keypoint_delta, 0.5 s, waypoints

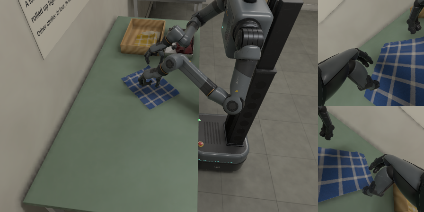R -22 869 1173, -9 99 -7, -99 -9 7, 57, tips 17 10 123, 27 84 124, 6 84 125, -13 40 67. L -44 867 970, -8 99 7, 98 9 -16, 57, tips 17 -10 123, 27 -83 124, 6 -84 125, -13 -40 67. Base. Camera 963, 1 73 68, 100 -1 0

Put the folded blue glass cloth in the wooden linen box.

R521528448485496461512503538t500500500i500500500m500500500r500500500 L429527521512496463545503551t500500500i500500500m500500500r500500500 B500500500
